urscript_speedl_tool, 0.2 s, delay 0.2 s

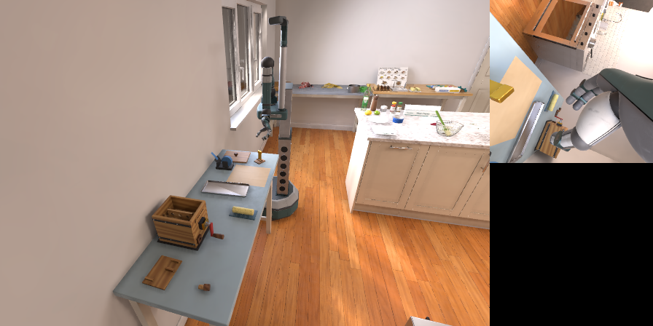R 89 702 1560, -66 51 -55, 64 0 -77, 51, tips 15 14 125, 21 79 126, 4 79 125. Base. Camera 908, -2 51 86, 100 4 0

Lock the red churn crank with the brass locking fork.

speedl(in_tool([0.038, 0.000, 0.016, 0.00, 0.00, 0.00]), a=5)
rq_move(120)
set_thumb([0.000, 0.000, 0.000])
set_index([0.000, 0.000, 0.000])
set_middle([0.000, 0.000, 0.000])
set_base([0.000, 0.000, 0.01])
